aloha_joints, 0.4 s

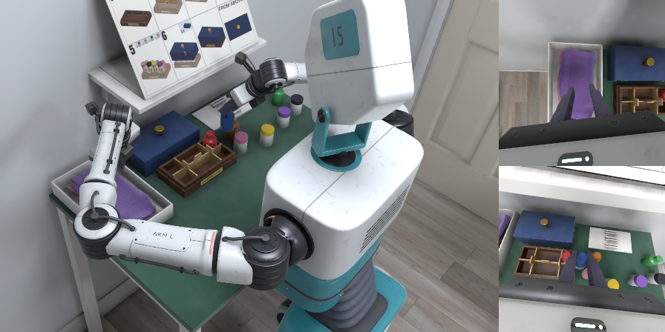R joints 71 51 -66 120 -129 91 -114, 538 -226 172, 58 -5 -81, -8 -100 0, 24. L joints 87 34 -83 85 78 -79 -122, 602 150 142, 30 -12 -95, 10 -98 15, 37. Torso joints 327. Base. Camera -263 754 1194, 41 -58 -70, -76 -64 8
[1.516, 0.591, -1.443, 1.475, 1.354, -1.376, -2.130, 0.29, 1.241, 0.892, -1.145, 2.098, -2.254, 1.580, -1.987, 0.19, 0.327, 0.000, 0.000, 0.000]

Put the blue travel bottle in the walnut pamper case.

[1.516, 0.592, -1.442, 1.475, 1.354, -1.375, -2.132, 0.29, 1.278, 0.671, -1.201, 2.006, -2.310, 1.644, -1.916, 0.14, 0.327, 0.000, 0.000, 0.000]
